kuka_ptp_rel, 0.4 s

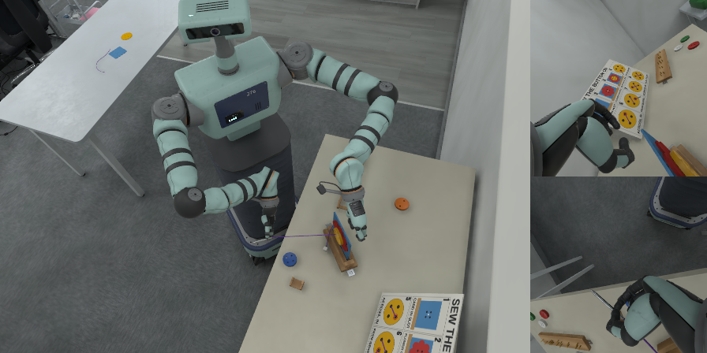R joints 86 30 -105 113 76 -119 0, 459 -122 111, 90 -43 -9, -8 4 -100, 0, tips 15 32 90, 16 44 92, 5 37 53. L joints 80 49 -69 95 66 -74 84, 610 103 222, 17 -3 -98, -97 16 -17, 10, tips 15 -24 91, 15 -55 92, 5 -37 62. Torso joints 280. Base. Camera 878 -208 1149, -52 15 -84, 45 89 -12

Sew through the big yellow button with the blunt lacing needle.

R: PTP_REL {A1 -0.98, A2 8.45, A3 -4.17, A4 10.25, A5 -4.05, A6 -1.25, A7 3.95}
L: PTP_REL {A1 -0.01, A2 -0.01, A3 0.00, A4 -0.06, A5 0.00, A6 0.06, A7 -0.06}
L: GRIP(9.3)
